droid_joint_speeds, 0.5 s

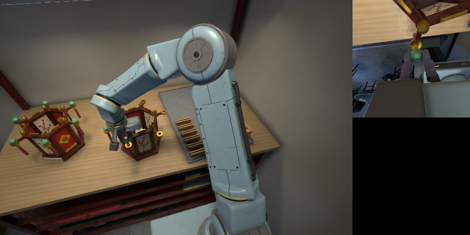R joints 1 34 48 109 -48 60 43, 448 261 223, 0 0 -100, 8 -100 0, 21. Torso joints 579. Base. Camera 18 164 748, 67 -18 -72, -25 -97 0

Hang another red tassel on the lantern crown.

[-0.02, 0.09, -0.02, 0.05, -0.09, -0.11, 0.14, 0.99, 0.000, 0.000, 0.000, 0.000]
